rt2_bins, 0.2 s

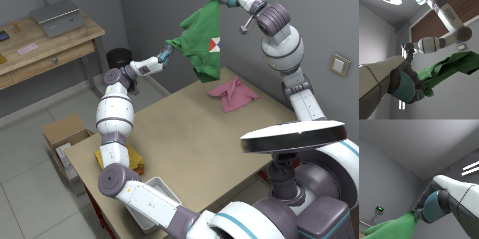R 710 -320 758, 89 -8 -44, 44 -4 90, 0, tips 20 46 154, 27 63 155, 6 59 153. L 838 -158 537, 26 -95 18, 89 16 -43, 0, tips 22 -47 154, 32 -63 155, 6 -60 154. Base. Camera -140 536 1307, 57 -42 -70, -63 -77 -5

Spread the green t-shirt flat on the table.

0 128 124 120 128 128 128 255 128 128 128 128 128 128 128 128 128 129 137 133 133 152 121 255 128 128 128 128 128 128 128 128 128 128 128 128
